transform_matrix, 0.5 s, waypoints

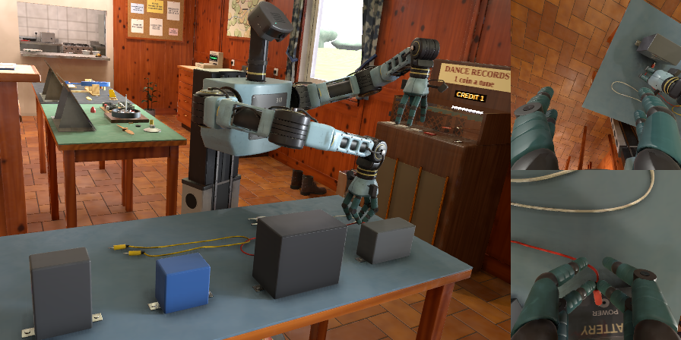R 460 40 69, -2 -1 -100, 51 86 -2, 18, tips 19 -18 131, 19 17 131, -19 9 129, -19 -8 128. L 487 280 358, 0 0 -100, 0 -100 0, 112, tips 19 66 131, 19 -66 131, -19 -66 131, -19 66 131. Base. Camera 926 -1155 571, -56 77 -29, 79 61 9
right matrix: -0.859 0.512 -0.017 0.460 0.512 0.859 -0.007 0.040 0.011 -0.015 -1.000 0.069; gripper: 0.018; thumb: 0.019 -0.018 0.131; index: 0.019 0.017 0.131; middle: -0.019 0.009 0.129; ring: -0.019 -0.008 0.128
left matrix: 1.000 0.001 -0.002 0.487 0.001 -1.000 -0.002 0.280 -0.002 0.002 -1.000 0.358; gripper: 0.112; thumb: 0.019 0.066 0.131; index: 0.019 -0.066 0.131; middle: -0.019 -0.066 0.131; ring: -0.019 0.066 0.131
base: 0.000 0.000 0.000

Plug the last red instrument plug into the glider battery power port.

right matrix: -0.858 0.513 -0.006 0.472 0.513 0.858 0.000 0.043 0.005 -0.003 -1.000 0.046; middle: -0.019 -0.005 0.122; ring: -0.019 0.005 0.122
left matrix: 1.000 0.000 -0.001 0.487 0.000 -1.000 0.000 0.279 -0.001 0.000 -1.000 0.359
